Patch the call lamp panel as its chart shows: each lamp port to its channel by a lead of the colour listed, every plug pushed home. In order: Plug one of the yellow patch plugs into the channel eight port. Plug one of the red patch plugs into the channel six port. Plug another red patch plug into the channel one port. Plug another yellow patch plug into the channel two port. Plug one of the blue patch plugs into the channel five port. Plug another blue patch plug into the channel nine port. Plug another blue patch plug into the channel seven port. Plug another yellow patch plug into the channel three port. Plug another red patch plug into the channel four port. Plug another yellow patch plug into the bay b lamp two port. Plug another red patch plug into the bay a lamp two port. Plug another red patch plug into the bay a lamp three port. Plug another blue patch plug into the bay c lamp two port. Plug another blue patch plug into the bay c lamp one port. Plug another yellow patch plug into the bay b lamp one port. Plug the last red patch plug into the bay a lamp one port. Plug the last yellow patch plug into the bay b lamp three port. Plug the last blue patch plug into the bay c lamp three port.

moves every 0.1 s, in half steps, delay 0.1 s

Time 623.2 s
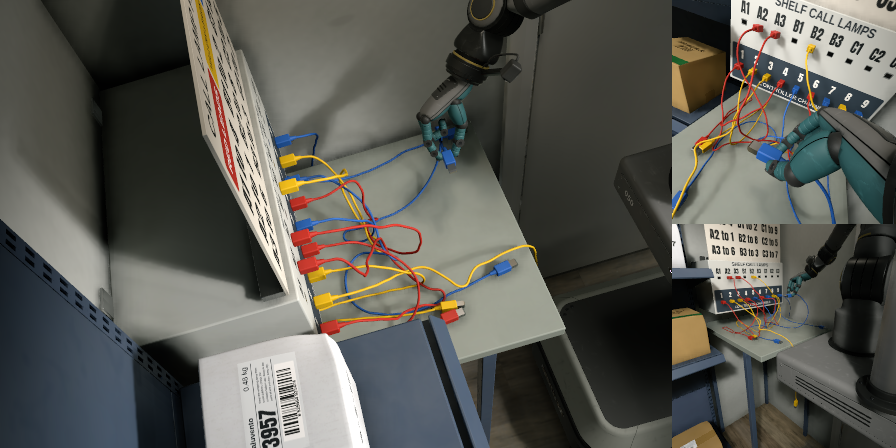C557 R507717413509588454402500481004t513528604i513551605m506538553e594638422

B517500500
hold
hold
hold
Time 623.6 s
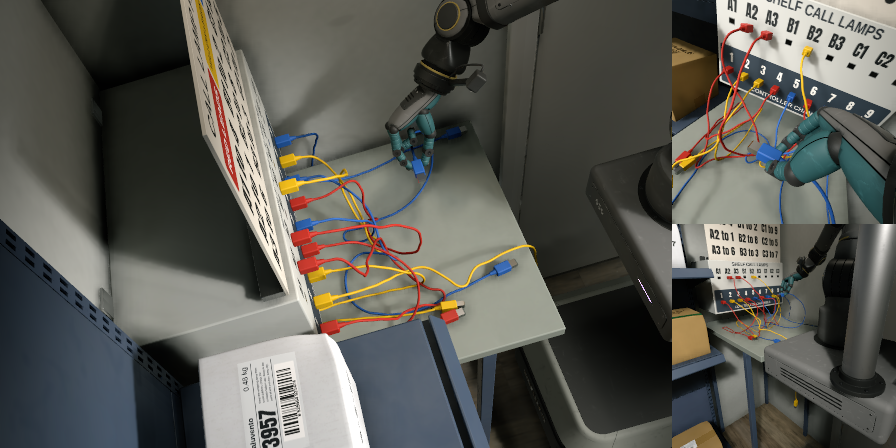C557 R498717411509588454402500481004t513528604i513551605m506537552e585638420

hold
hold
hold
R494494504502506496500
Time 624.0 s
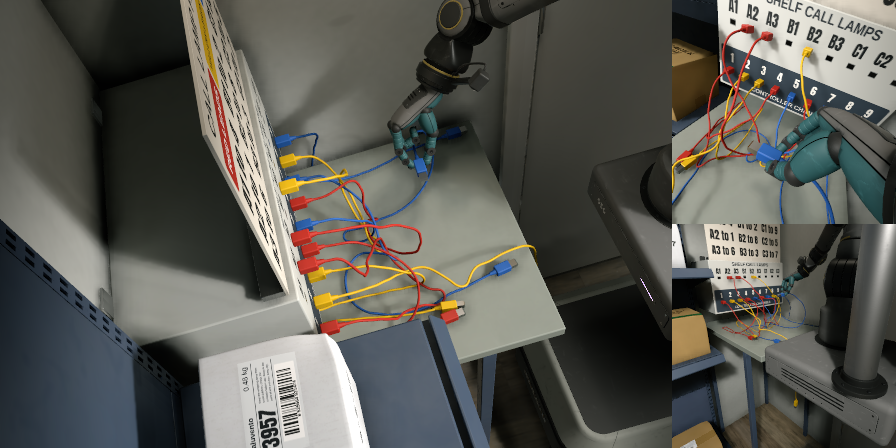C557 R499716412509588454402500481004t513528604i513551605m506537552e585638420

R489488511503514492500
R479478519505528486500
R472470528507542482500
R462460537511556477500
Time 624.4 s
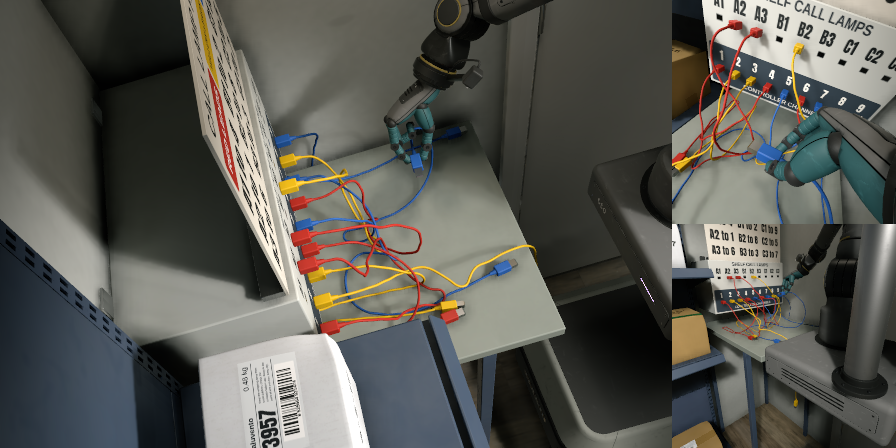C557 R497714413509588454401505490004t513528604i513551605m506537552e585637419

R457452541511568477500
R455448545513574479500
R453446547513578483500
R453446547511580489500
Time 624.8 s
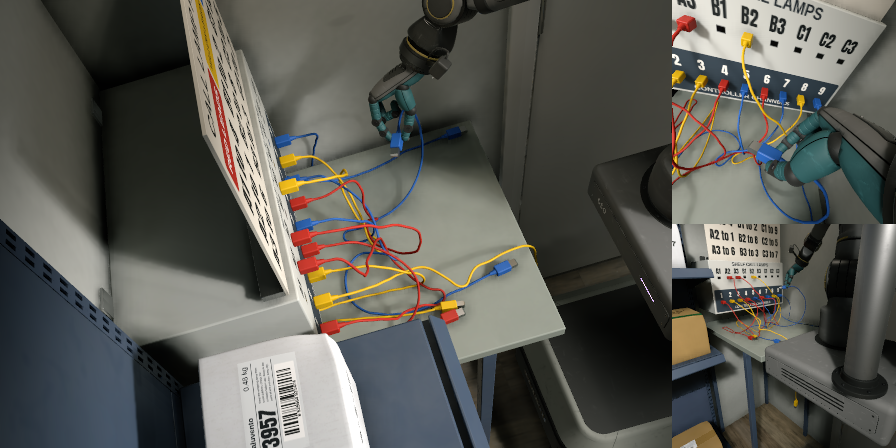C557 R491708420505590457405517525004t513528604i513551605m506537552e584636413

R451446543512582497500
R448452537512582503500
R444458530513580509500
R435466520513580513500
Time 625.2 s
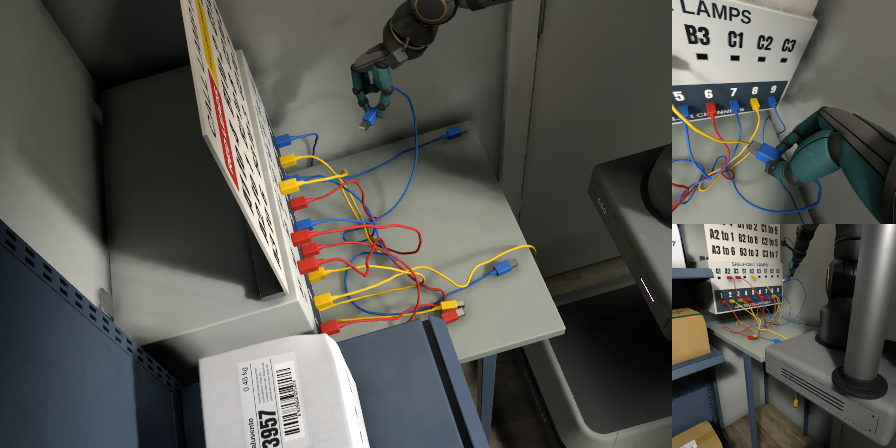C557 R483700427490593464425517564004t513528604i513551605m506537552e583635409

R429474513513578519500
R424482505514574523500
R422486499514568527500
R422494495514556527500
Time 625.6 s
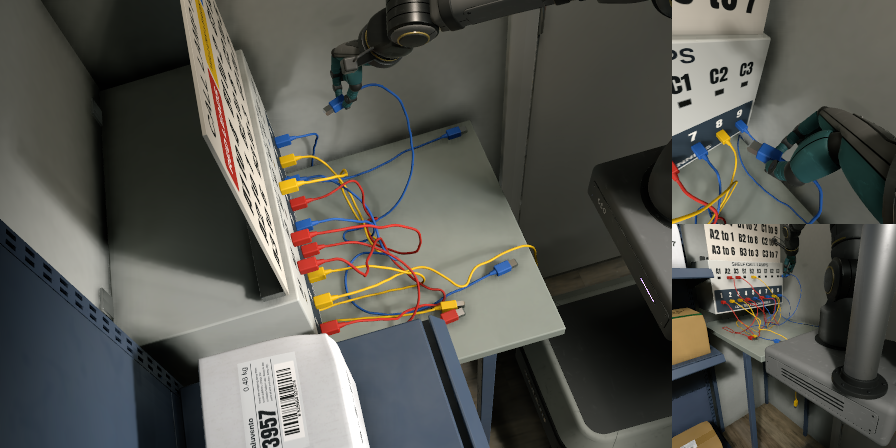C557 R472696430469593478456507589004t513528604i513551605m506537552e577637406

R423502491512544523500
R427510489507528516500
R435516488
R449514489502508504500
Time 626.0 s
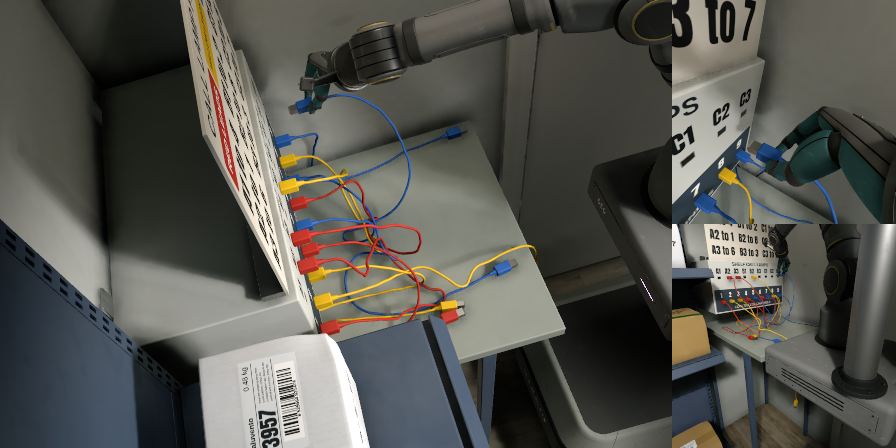C557 R460696429456589491477498597004t513528604i513551605m506537552e567641403

R463512492
hold
hold
hold
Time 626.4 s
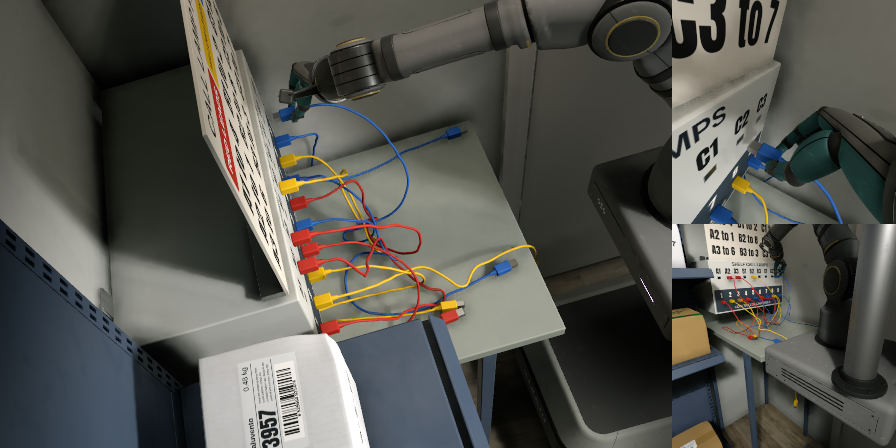C557 R454698427455589493479497598004t513528604i513551605m506537552e561646402

R498500500
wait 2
R496498500498496502500
R492498503498494502500
R490498501
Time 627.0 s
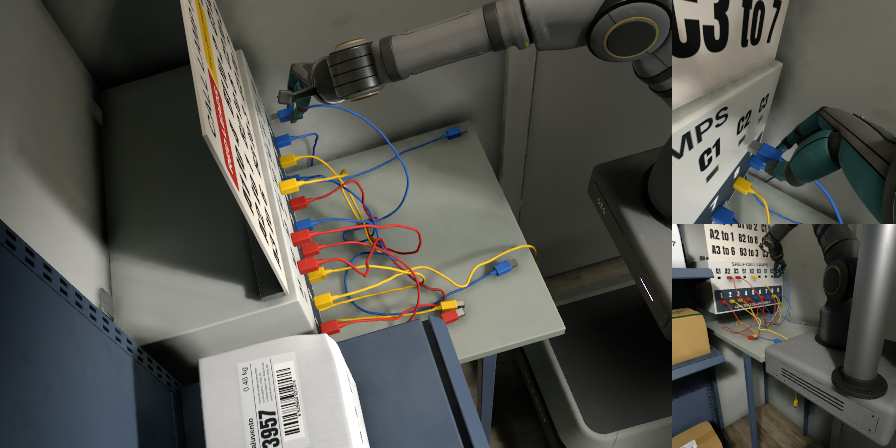C557 R453698427454589493478497598004t513528604i513551605m506537552e560646402

R488498501
R486500499
R486500497
R486500497
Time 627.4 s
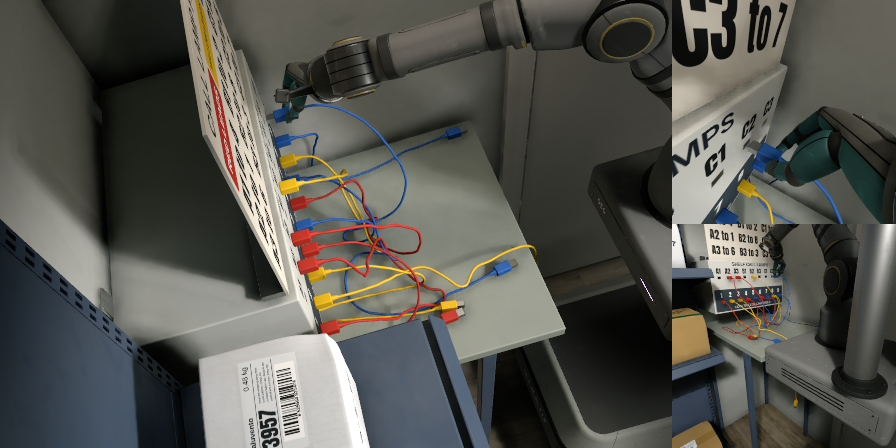C557 R451697427454588491477497597004t513528604i513551605m506537552e559647403

R488498497
R488498499t500512496e491510509
R488500497
R490500499
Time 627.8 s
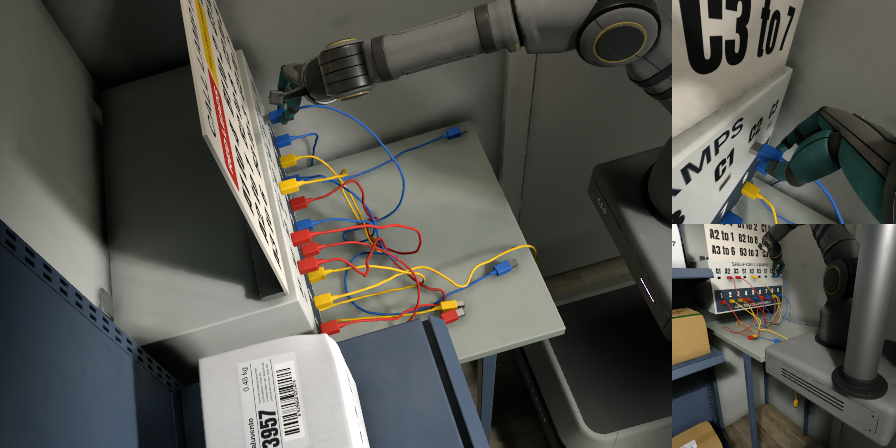C557 R450697427454588491477497597004t512528604i513551605m506537552e558648403

hold
hold
hold
Rt504512496
Rt505521491i504479491m500500501
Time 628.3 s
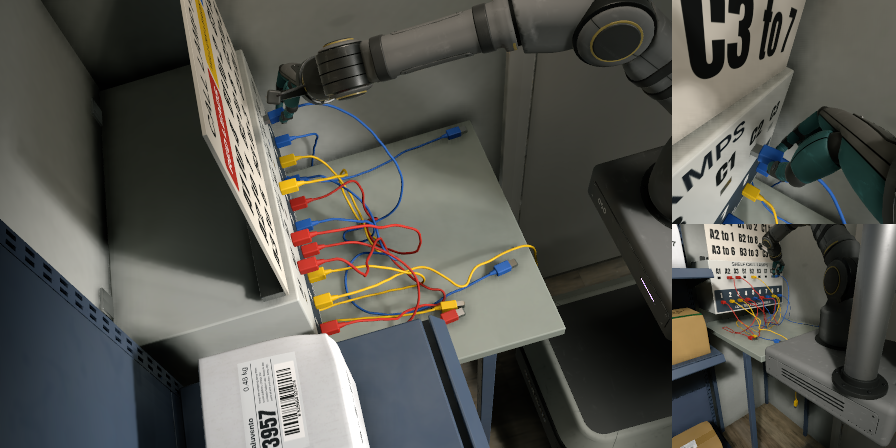C557 R449697427454588492477497597004t511528604i513551605m506537552e557649404

R494502494t507533483i507469482
R493502492t507535480i507466479
R491502489t507535480i508466479
R489502487i508465478
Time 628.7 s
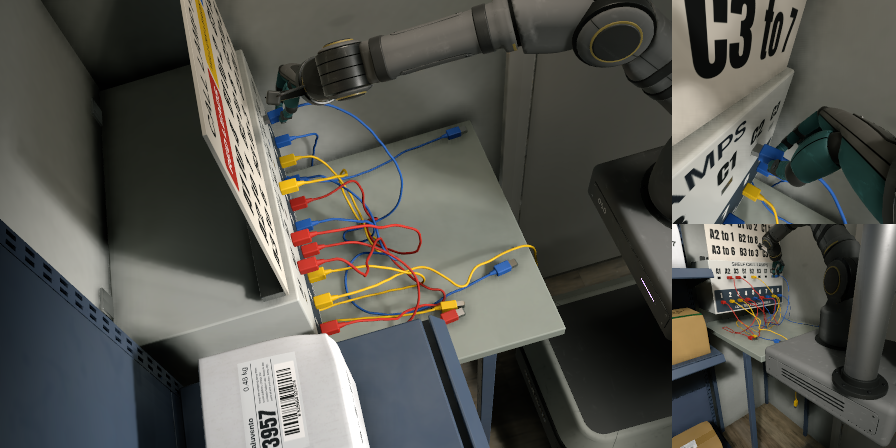C557 R449697427454588492477497597002t511530603i513551605m506537553e557649404

R485502483
R483500483t507534480m500500499
R481500481
R477502481
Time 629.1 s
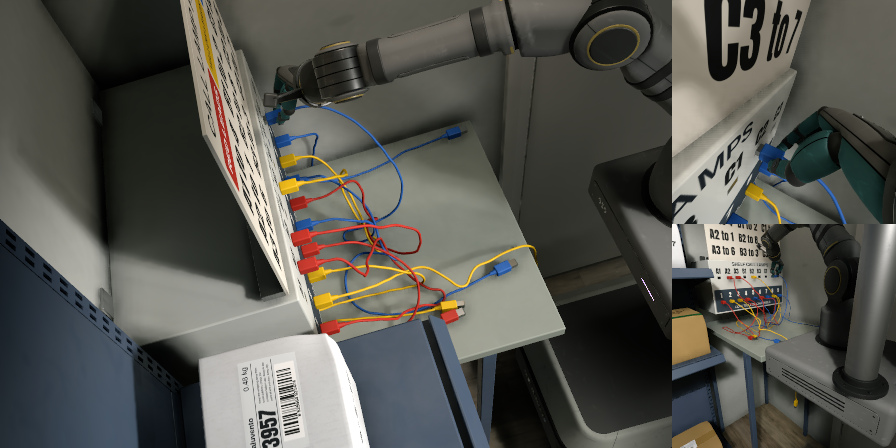C557 R448697426454588492478497597002t512530603i513552605m506537553e556650404

R475502484
R475504484
R475504486
R481502489
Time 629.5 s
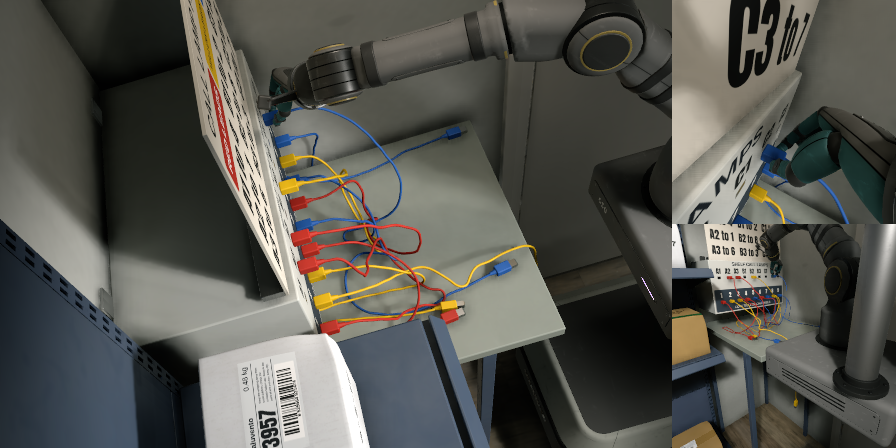C557 R446697425454589492478497598001t510531603i513552605m506537552e554652403

hold
hold
Rt509534480
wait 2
R487502491t505519493i504480492
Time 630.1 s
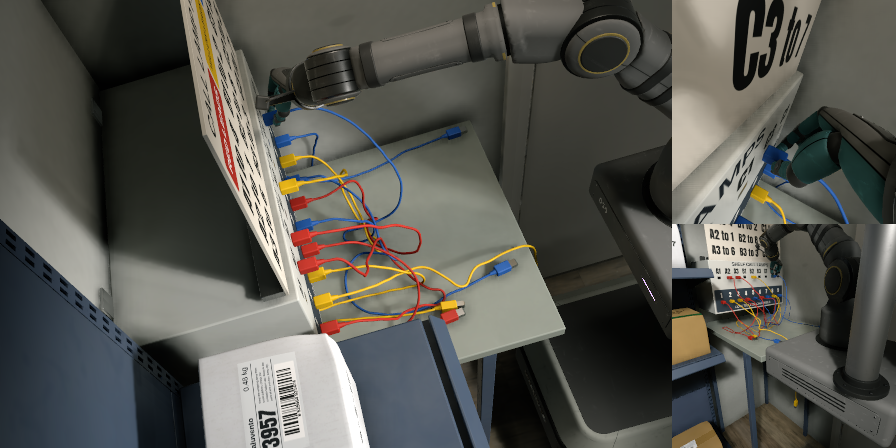C557 R446697425454588492478497598001t508531603i513552605m506537552e553653403

R490502493t501500500i500499500
R494502496t501499500i499501500
R500502502
R509502507t501499500i499499499
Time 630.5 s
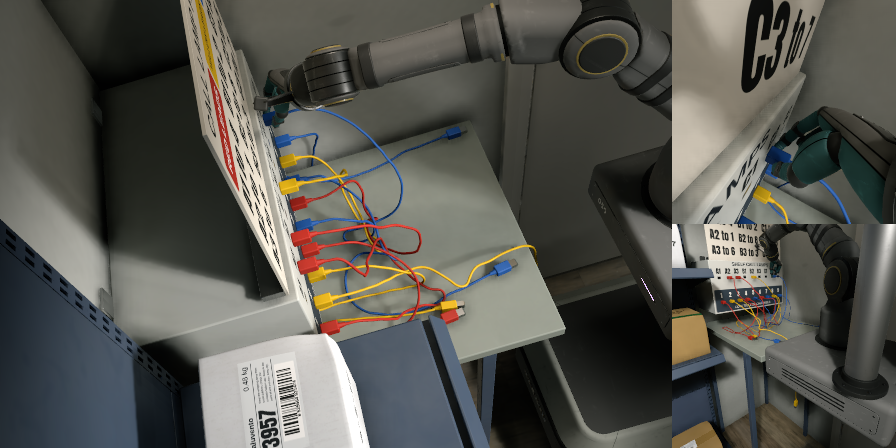C557 R445697425454588492477497597004t507530603i514555606m506537552e553653403

R511500509i499499499
R511498509t501492500i499504499m500500502
R509496507t503491501i499506500m500499505
R512490505t504492501i500504500m500499507
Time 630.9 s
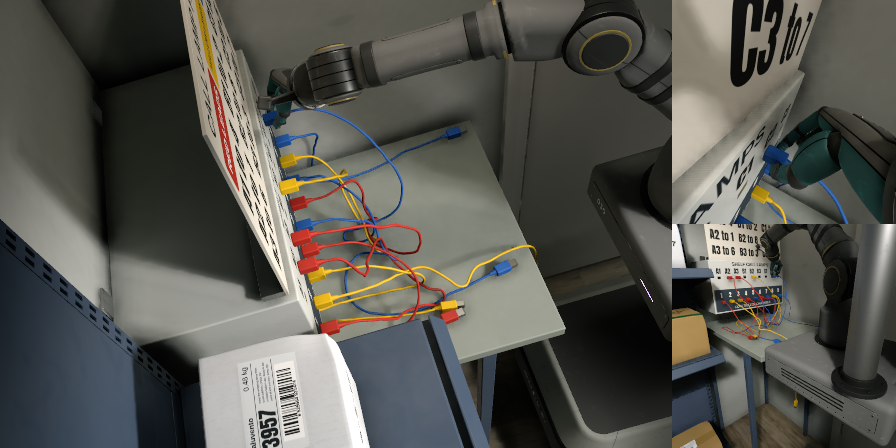C557 R446697426454588491477497597007t508526603i513555605m506537553e554651404

R518484505t503497501i500500501m500499506
R533470508i500498500m499500505
R547460513500500498500t501501500
R570466524504500494500i500499500
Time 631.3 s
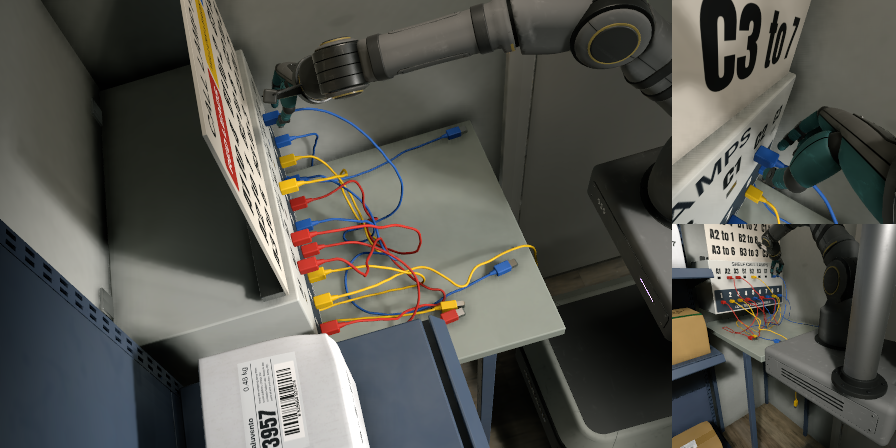C557 R449695427454588491477497597015t512520604i513559605m506536560e557649404

R586480532505502488500
R603508543509502479500
R612536551512502473500
R616562557514502469500m500500501
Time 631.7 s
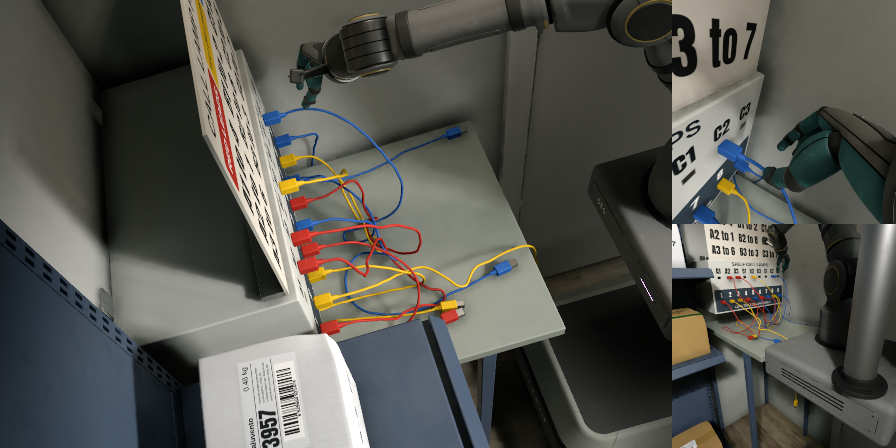C557 R461692431458590494477496597014t512520604i513558605m505536562e567642404

R618580554516502467500
R616594553516502465500
R612602551516502465500
R609606547516502463500
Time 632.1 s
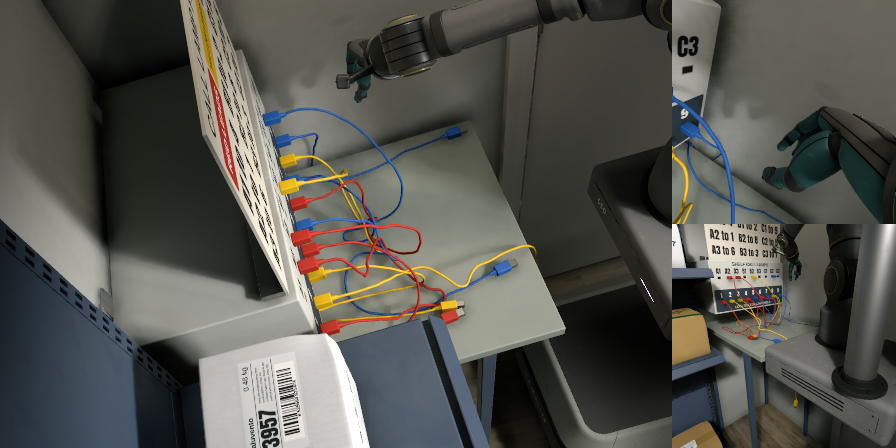C557 R480703440473596502477492597014t512520604i513558606m505536562e575637403

R607608547516502463500
R605610545514502463500
R601612544514502465500
R589616542512502467500e465518518
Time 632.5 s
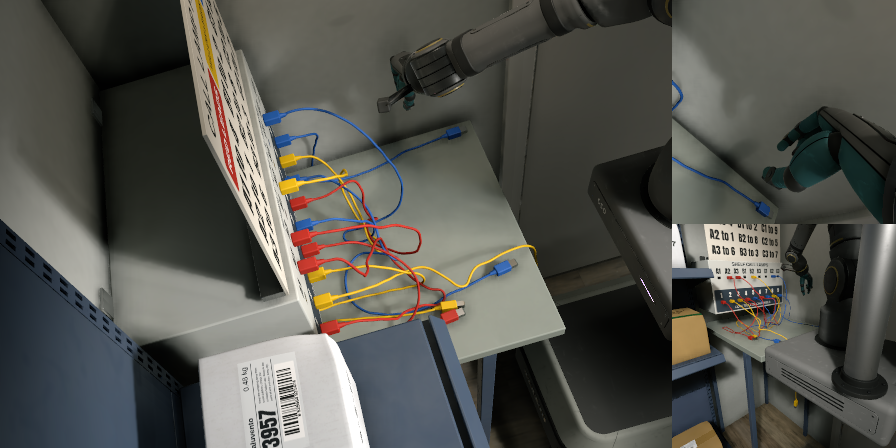C557 R497720447492599510476488596014t512520604i513558606m505536562e576637404

R575620537512502469500e449526521
R554614533508502475500
R536604524507500484500
R521580517503500490500
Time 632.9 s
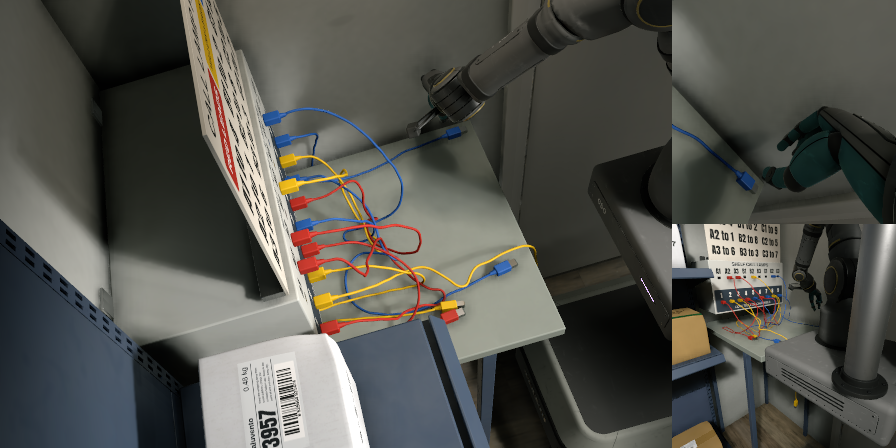C557 R511738454509598516475487596014t512520604i513558606m505536562e570640406

R511556511
R504532506
hold
hold
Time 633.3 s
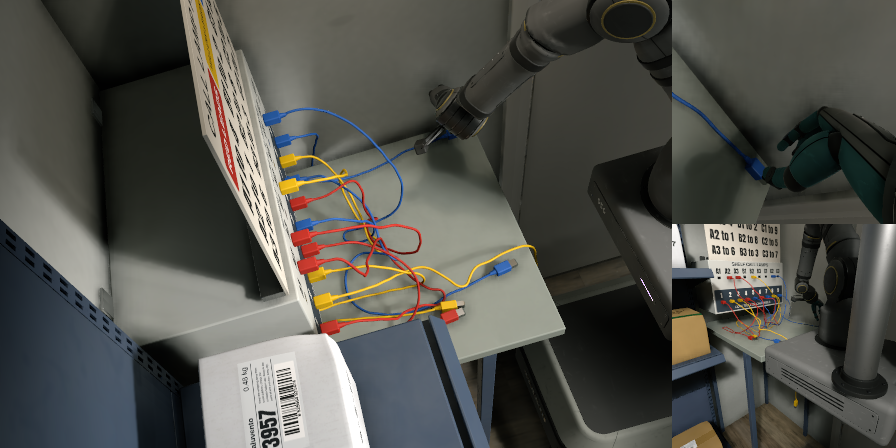C557 R513749456513598517474487596014t512520604i513558606m505536562e563645408

hold
hold
R500506500
R502514502
R504526504
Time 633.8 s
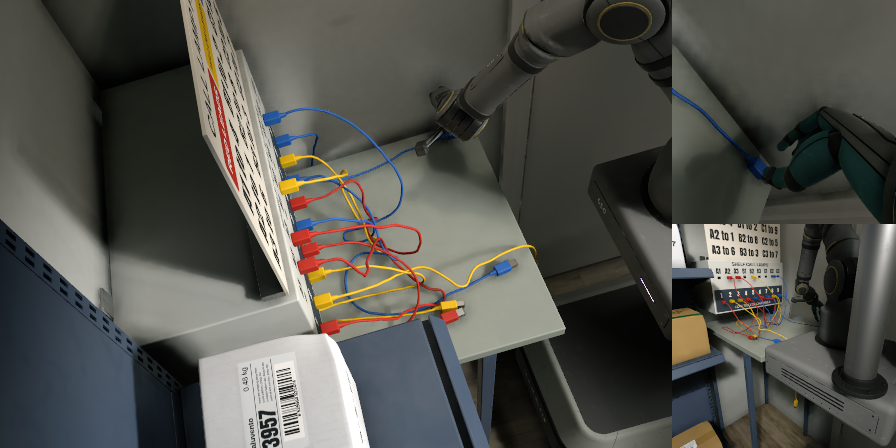C557 R514750456513598517474486596014t512520604i513558606m505536562e562645408

R504534506
R504538506
R504538506t500502500i500496500
R504532506t500504500i500494500
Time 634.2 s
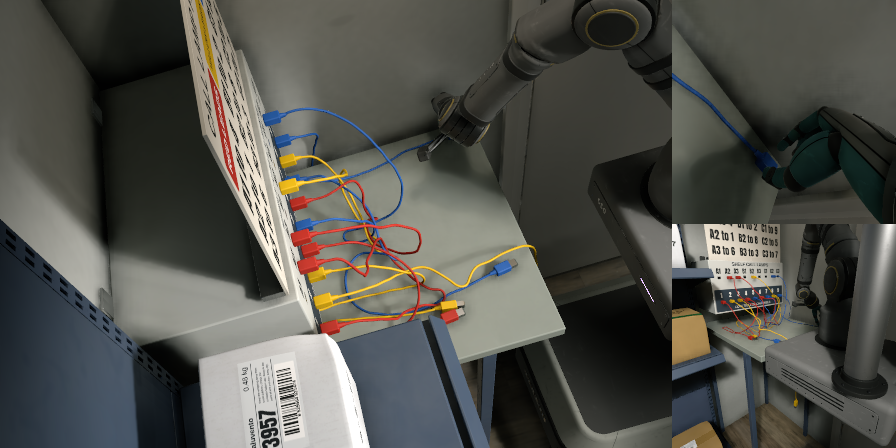C557 R514755457513598517474487596014t512520604i513558606m505536562e560647409

R504524506i500494500
Rt500504501i500494500
R500506502t500503500i501494500
Rt500504500i501494500
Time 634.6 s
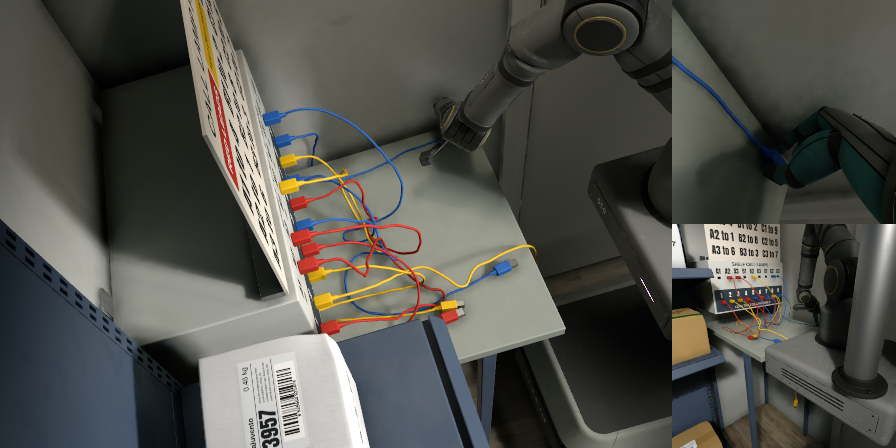C557 R515759458513598517474486596007t513524605i513551606m505536562e557650409

Ri501495499
Rt501509497i501491496m500500498
Rt502514495i502487494m500500497
Ri502487494
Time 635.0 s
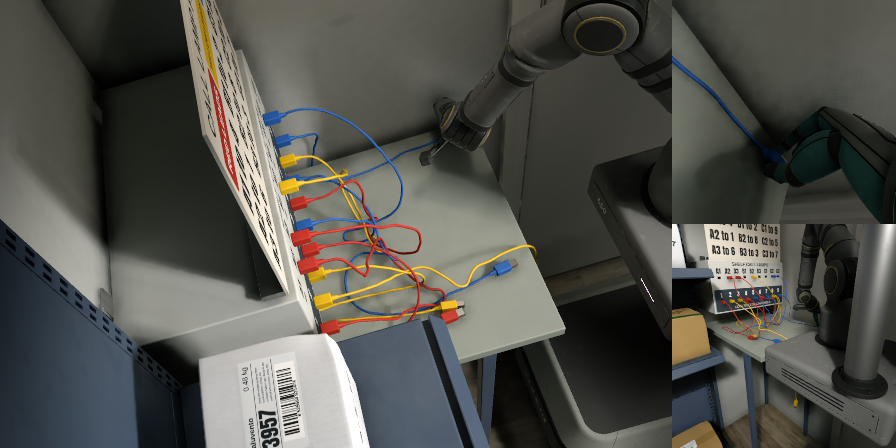C557 R515759458513598517474487596005t512525605i513549605m505536561e557650409

Rt502515495m500500497
Rt501514496i502487495
R500492496m500500497
R501484490t502514496
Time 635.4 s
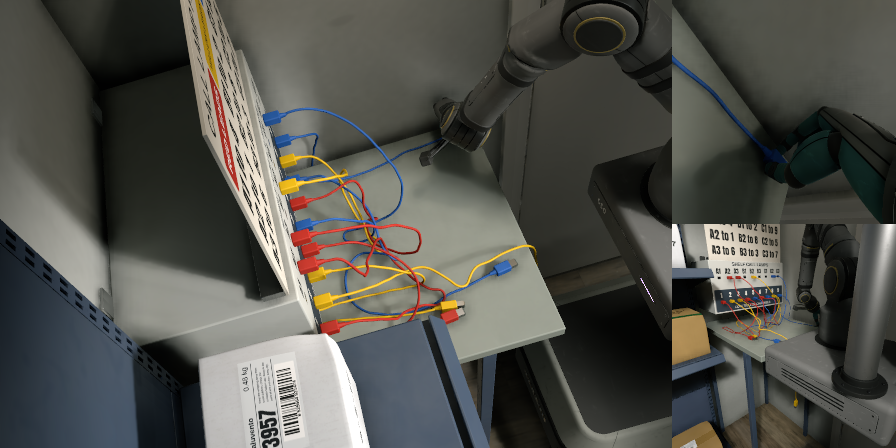C557 R515759458513598517474487596004t512526604i513549605m505536558e557650409

R503470478500502500500
R504462466m500500497
R504462442496506500500
R505470420492510499500
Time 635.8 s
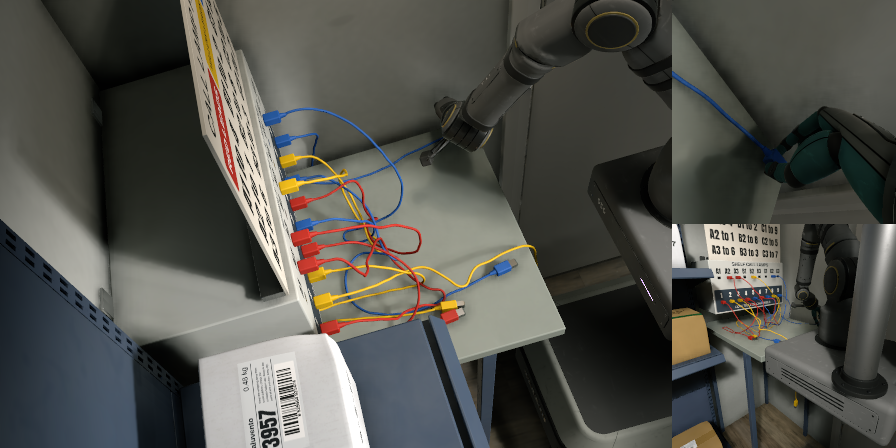C557 R515755454513598517475486596004t513526604i513549605m505537555e559647408

R507482397488514499500m500501498
R509492385488516497500
R510498375486518497500e507492478
R510500375486518495500e503496480
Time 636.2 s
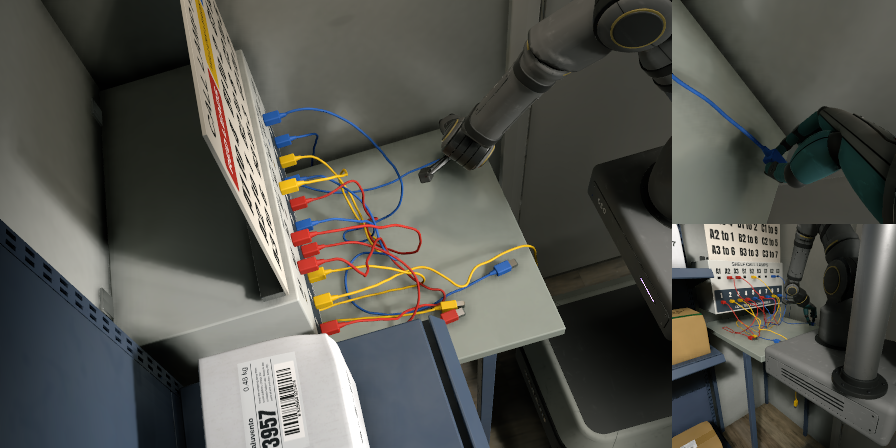C557 R516752438514598511482492598005t513526604i513549605m505538553e563644404

R511506385486516495500
R508512401490514497500
R507522425
R505530448496506498500t501511497i501490497
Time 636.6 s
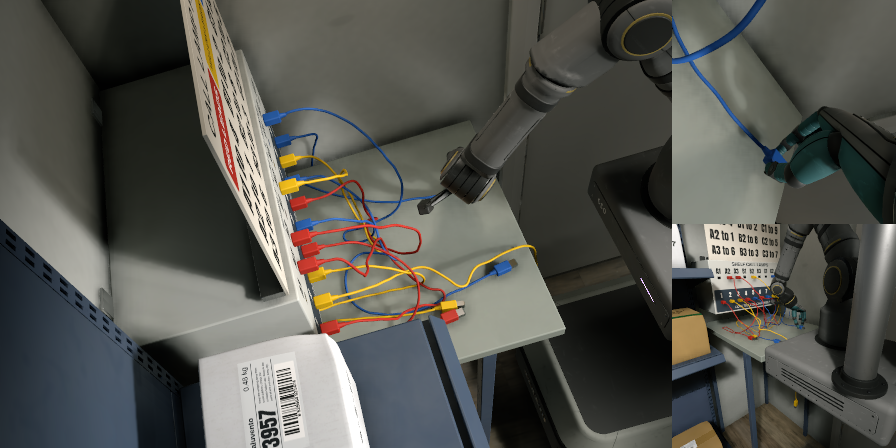C557 R518753421517599503490498599005t513526604i513549605m505538553e563644401

R504534466t500504499i500497499
R502532476t500499500i500501500
R501524486t500498500
R499514492t500498500i500501500
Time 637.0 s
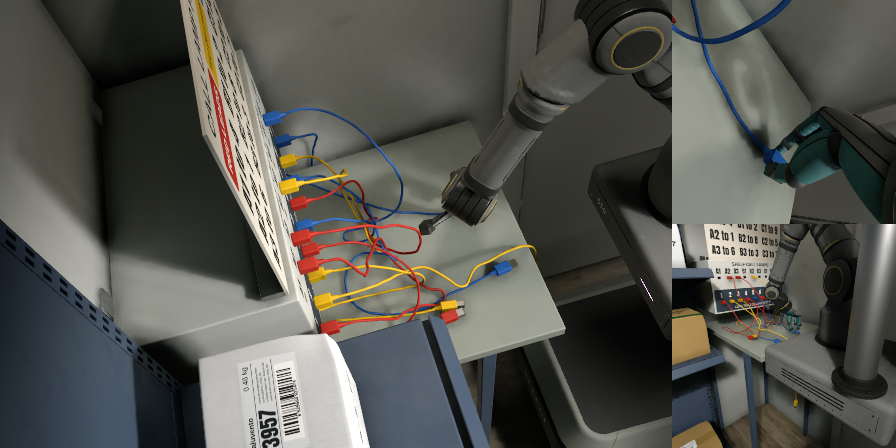C557 R519758414517598502492500600007t513525604i513551605m505538553e559646398

Rt500498500i500502500
Rt500496500i500506500m500500501
Rm500500503
Rt500498500m500499504
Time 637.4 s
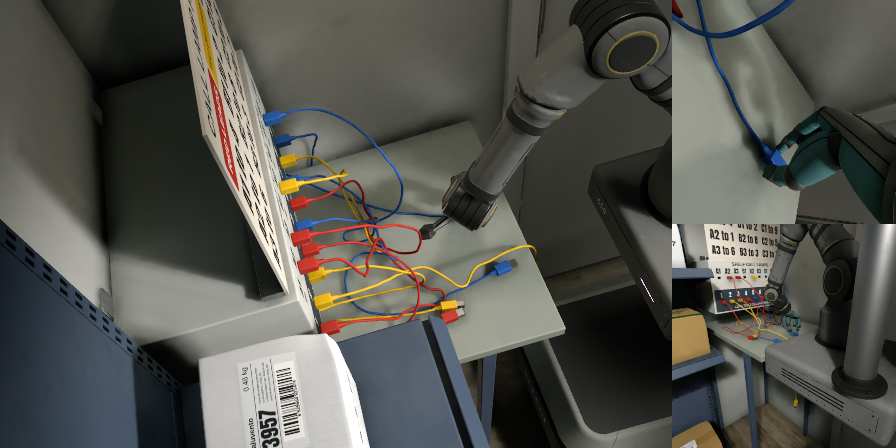C557 R519759414517598502492500600012t513521604i513555605m505538553e558648398

Rm500499506
Ri499501500
Rm500501503
Ri500501500m500500502
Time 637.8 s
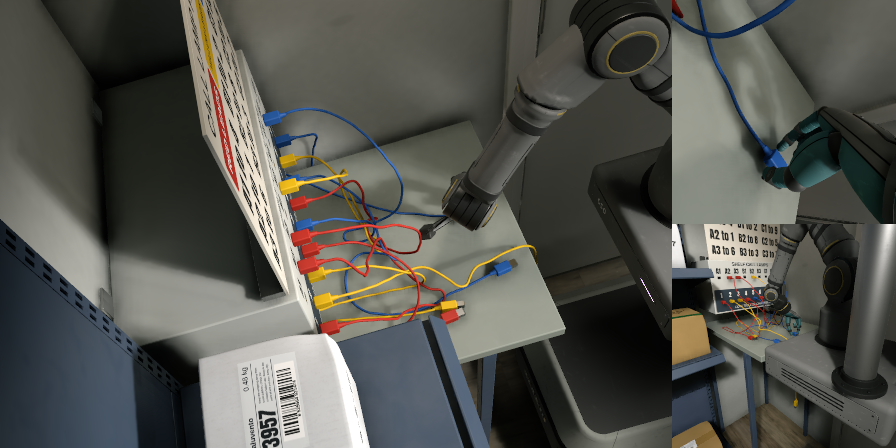C557 R519759414517598502492500600014t513520604i513558605m505537560e558648398

Rm500500502
Rm500500502
hold
Rm500500501
hold
R500492500
R500484500498498498500
R498474500493492492500
R494468502489484487500
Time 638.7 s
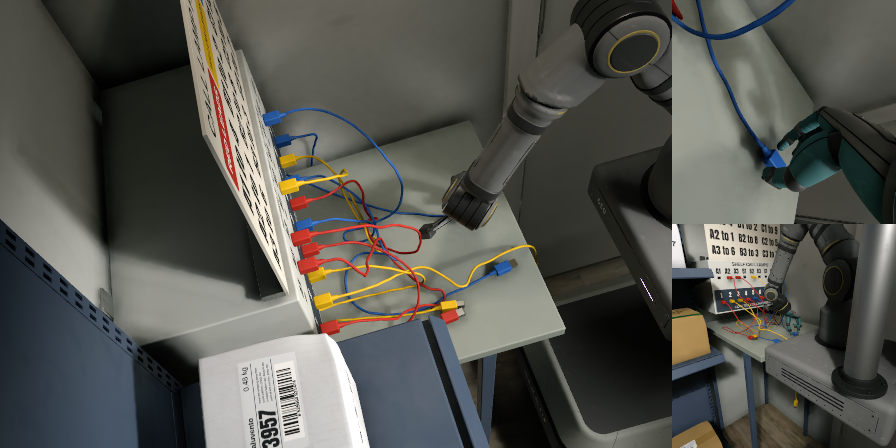C557 R519758414518598501491500600015t513520604i513558605m505536562e559647398

R492468503480474477500
R488472503472462468500
R486478503465454462500
R484482503461446458500
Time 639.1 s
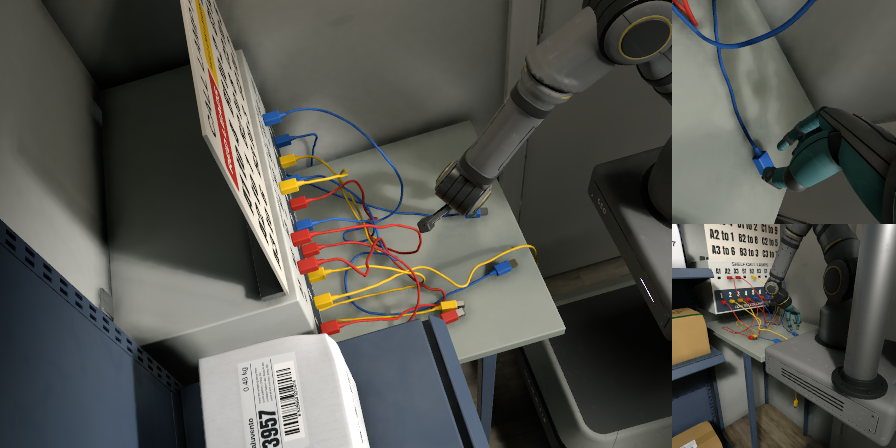C557 R518753414528596496480510598015t513520604i513558605m505536562e562645401

R484486503457442461500
R484488501455440461500
R486488501454438465500e493516553
R486488499454438467500
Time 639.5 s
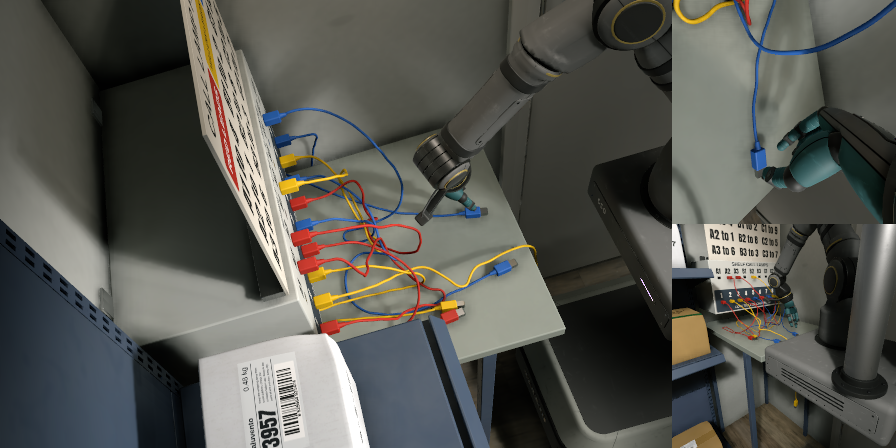C557 R516751414550586488458536583015t513520604i513558605m505536562e562645407

R488488499452436471500
R488488499450436473500
R488488499450436477500
R488488497451436481500
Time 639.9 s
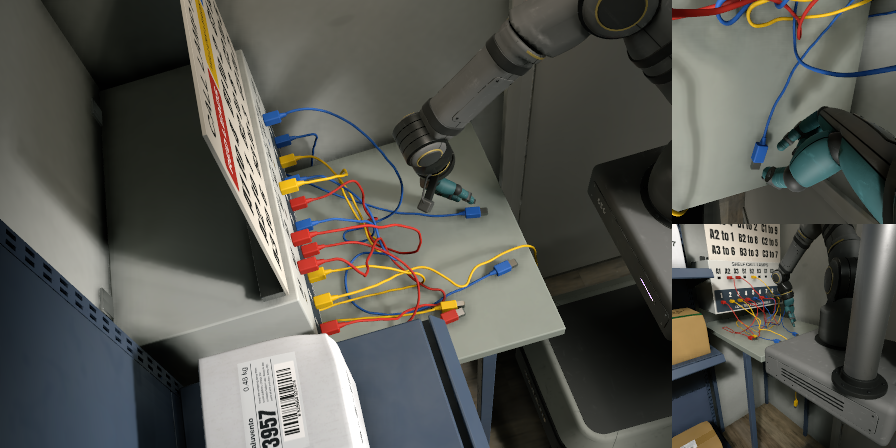C557 R515748413568572488443562554015t513520604i513558605m505536562e560648415

R488488497449436483500
R490488497449434485500
R492488497447434489500
R492490497445434494500e493540551
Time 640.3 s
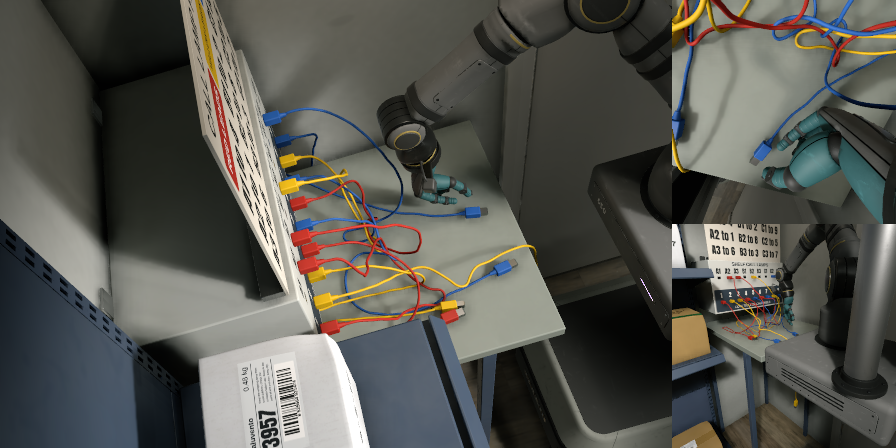C557 R514746413578563496438578513015t513520604i513558605m505536562e559653422

R494494496446436498500e493544553
R496500498446436500500
R498504498444438502500
R500508498444438504500
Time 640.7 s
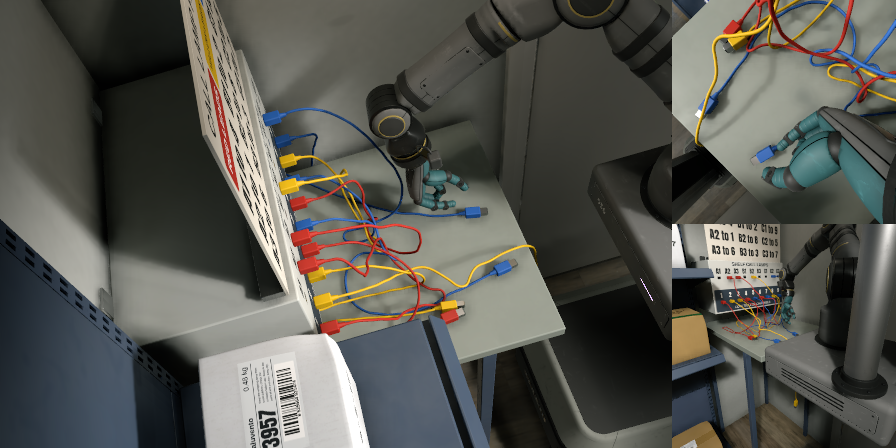C557 R513745413579561506443577469015t513520604i513558605m505536562e558659429

R500512498442440508500
R500514500443440512500
R500514502441442516500
R502512502441442518500
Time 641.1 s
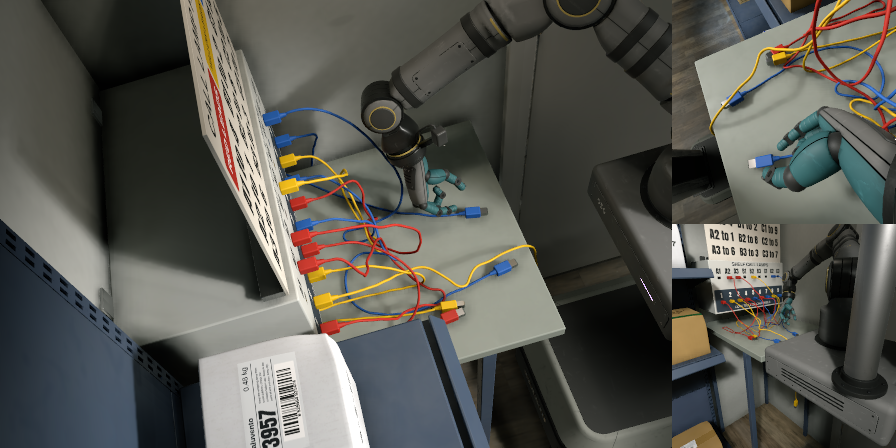C557 R512747413574566512458559431015t513520604i513558605m505536562e557667436

R502512502441444520500
R502512502441446522500
R502512502443452524500
R502512504447458523500
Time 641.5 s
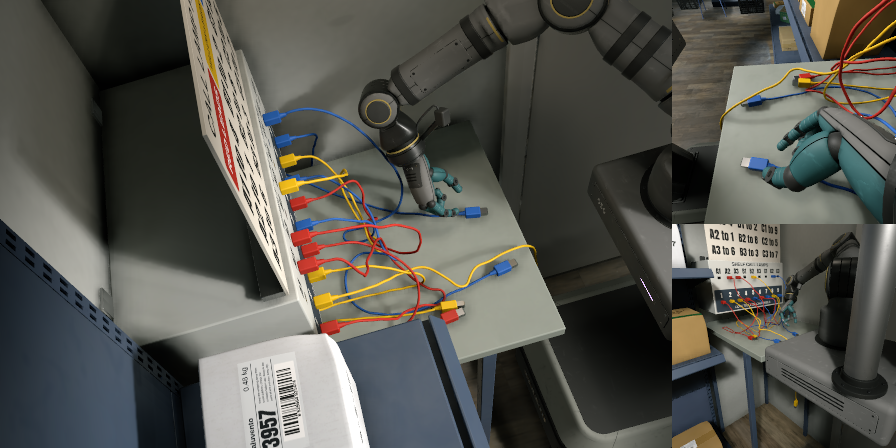C557 R512749413563577511479530407015t513520604i513558605m505536562e557675442

R502510502457466521500
R500508502469476516500
R500504502481486509500
hold
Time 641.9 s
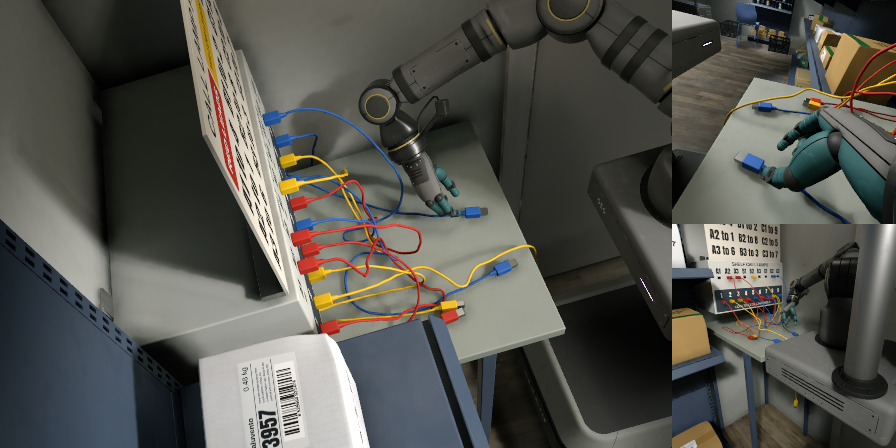C557 R512751413552586502497504400015t513520604i513558605m505536562e558682445

hold
hold
hold
R506508498
R512518497
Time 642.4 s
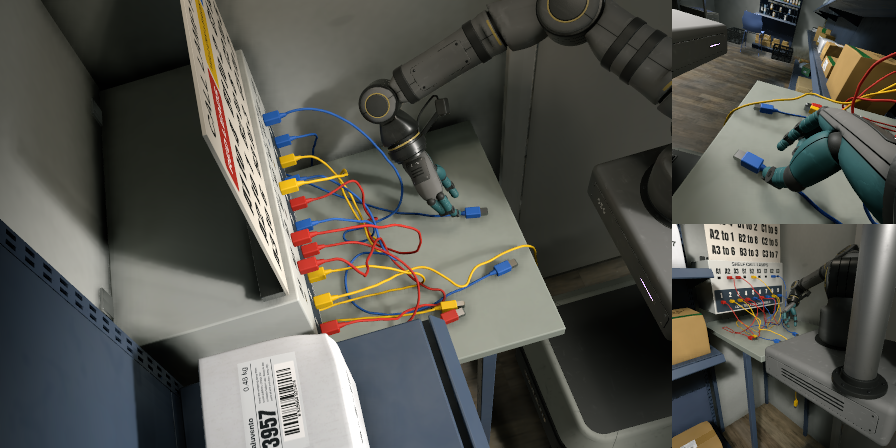C557 R512751413550587499500500400015t513520604i513558605m505536562e558683446

R518530499e511514513
R522538499500502500500t500503500i500497500
R522538499t500505500i500495500
R518530499i500495500
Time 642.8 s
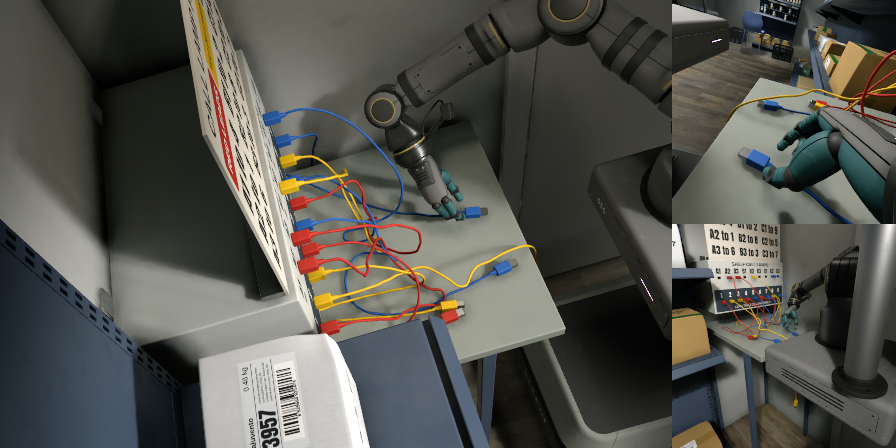C557 R515755413550587499499500400014t513521604i513558606m505536562e559685447

R512520499t500504500i500494500
Rt500504500i500494500
Rt500504500i500494500
Rt500502500i500497499
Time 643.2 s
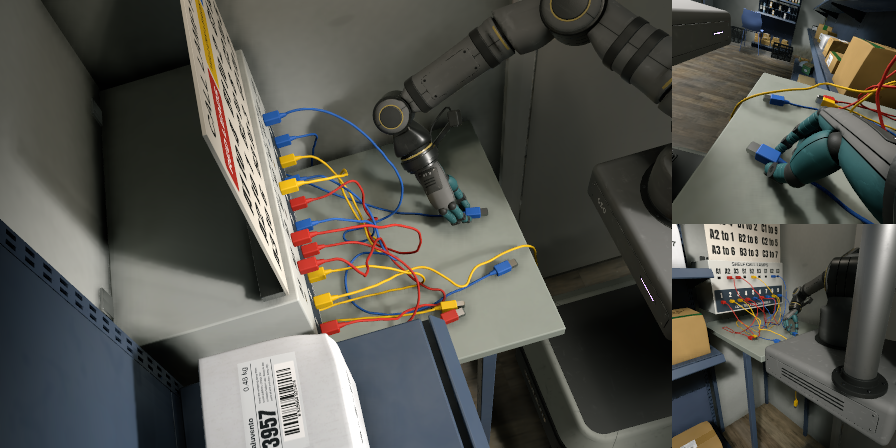C557 R517759413550587499499500400006t513525604i513552606m505536562e561686449

Rt500507498i501492497m500500499
Rt501512496i502487495m500500497
Rt501513495i502487495
Rt501514495i502486495m500500497
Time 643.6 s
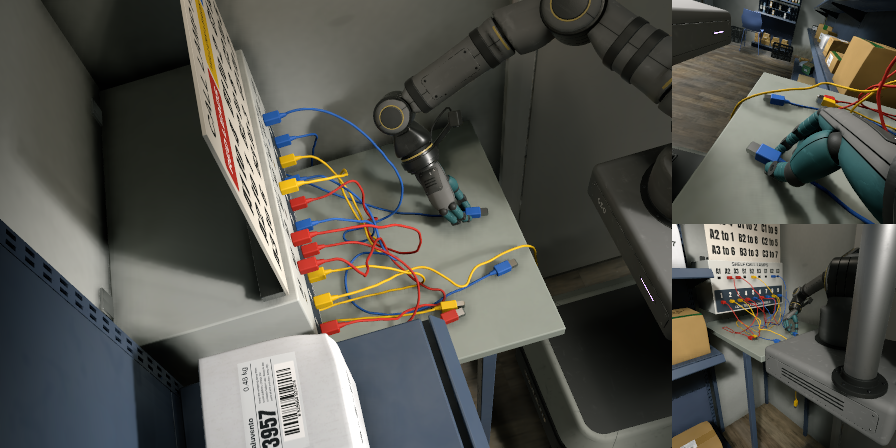C557 R517759413550587499499500400004t513526604i513550605m505537560e561686449

R500498500m500500497
R498492500
R498482500502500500500m500500497
R496468498506504498500
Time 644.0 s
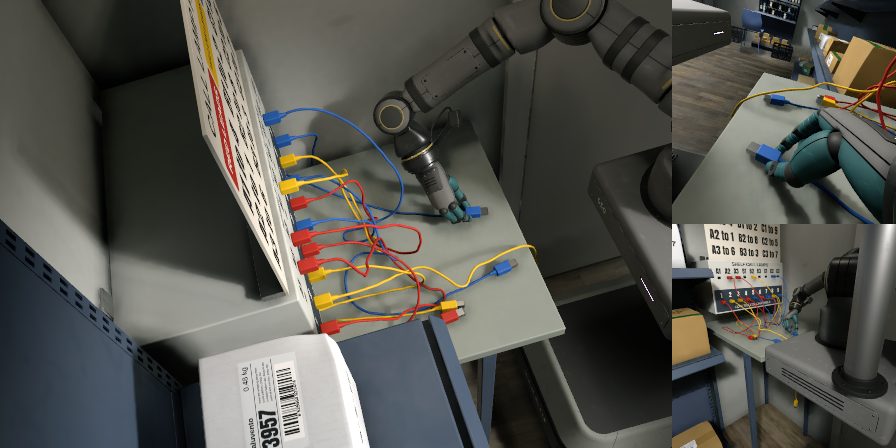C557 R517759413550587499499500400004t513527604i513550605m505537557e561686449

R492454499512510497500
R486442499524522494500m500500498
R480436501536534492500
R474432502543546489500
